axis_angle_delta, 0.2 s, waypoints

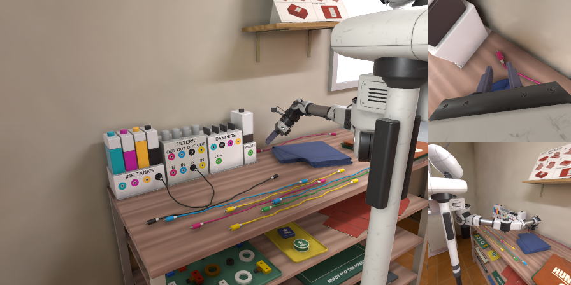R 938 -218 64, 43 50 -75, 75 -66 -1, 30. Base. Camera -196 701 532, 84 -45 -31, -49 -87 -6

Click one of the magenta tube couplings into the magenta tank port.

position: 0.3 0.3 -0.3; rotation: -0.04 -0.03 -1.00 0.3
base: 0.0 0.0 0.0
